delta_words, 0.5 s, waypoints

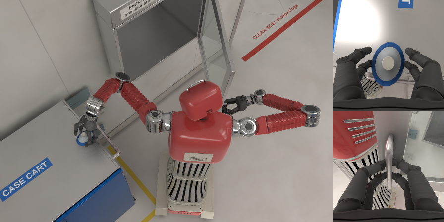R 379 1745 886, -94 24 -24, -25 0 97, 0, tips 18 -3 145, 18 7 146, -18 4 145, -18 -6 145. L -424 1593 629, -36 83 -43, -70 6 71, 74, tips 18 45 147, 18 -45 146, -18 -46 147, -18 46 147. Camera 2797, 1 89 45, 100 -1 0

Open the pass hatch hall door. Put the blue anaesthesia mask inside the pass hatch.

R right 113 down 1 away 30 tipaway 0 open 1t500498500i500499499m500501500r500500499 L up 1 away 1 tipaway 0t500500500i500500500m500509500r500493500
